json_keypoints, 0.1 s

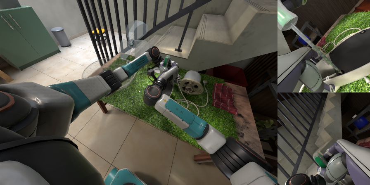R 617 155 274, 81 58 1, 57 -80 20, 14, tips 16 32 121, 21 62 123, 5 60 122, -12 60 119, -27 59 108. L 697 131 94, 20 -15 -97, -13 97 -18, 71, tips 15 -6 122, 21 -96 121, 4 -88 123, -13 -86 120, -28 -88 105. Camera 174 42 545, 53 35 -77, 55 -84 0
{"right": {"points": [519.0, 85.3, 273.0, 607.2, 168.3, 270.5, 626.3, 141.5, 277.2], "thumb": [15.9, 32.1, 120.9], "index": [21.1, 61.6, 122.6], "middle": [4.6, 59.6, 122.2], "ring": [-12.3, 60.0, 119.0], "little": [-27.4, 58.6, 107.6]}, "left": {"points": [673.2, 149.2, 210.1, 691.1, 175.1, 85.6, 703.2, 86.4, 102.3], "thumb": [14.9, -6.1, 122.3], "index": [21.0, -96.1, 121.3], "middle": [3.6, -88.3, 123.1], "ring": [-12.8, -86.3, 119.6], "little": [-27.6, -88.0, 104.6]}}

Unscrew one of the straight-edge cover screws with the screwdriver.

{"right": {"points": [545.9, 60.3, 271.9, 612.1, 160.8, 266.3, 627.6, 148.8, 271.1], "thumb": [14.9, 56.0, 110.9], "index": [20.8, 45.1, 117.5], "middle": [4.6, 57.6, 122.2], "ring": [-12.2, 55.6, 117.7]}, "left": {"points": [673.4, 149.0, 208.7, 692.2, 167.8, 85.6, 702.5, 93.5, 99.5], "thumb": [17.5, -21.1, 121.3], "index": [21.4, -91.0, 122.3], "middle": [3.8, -81.3, 122.9], "ring": [-12.6, -85.3, 119.6], "little": [-27.6, -88.1, 104.9]}}
